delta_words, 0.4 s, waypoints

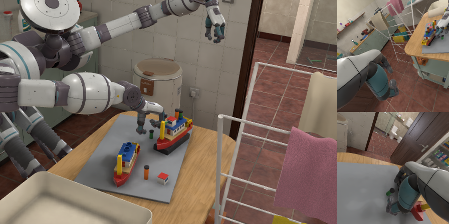R -12 839 1384, 8 100 5, 82 -9 56, 33, tips 23 21 139, 23 95 140, 9 54 93. L 260 585 1841, 0 100 0, -49 0 87, 13, tips 24 -35 133, 26 -81 135, 9 -54 93. Camera 891, 3 48 88, 100 -7 0

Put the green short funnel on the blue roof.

R right 1 down 24 near 2 tipaway 0 close 9t502505494i501491496m500500500 L right 0 open 1i500500500m500500500
